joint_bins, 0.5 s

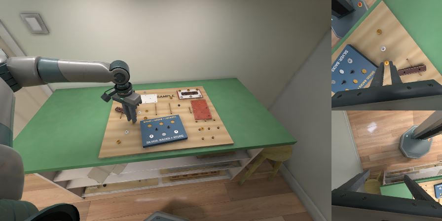R joints 17 109 11 120 -59 104 -147, 347 -492 319, 0 0 -100, 0 100 0, 128. L joints 98 53 -104 117 90 -81 49, 530 281 47, 0 0 -100, 26 97 0, 20. Torso joints 616. Base. Head 12 44. Camera 134 17 544, 70 15 -70, 22 -98 0

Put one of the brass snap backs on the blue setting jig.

128 128 128 128 128 128 128 255 123 127 127 127 123 132 128 40 128 128 128 128 128 128
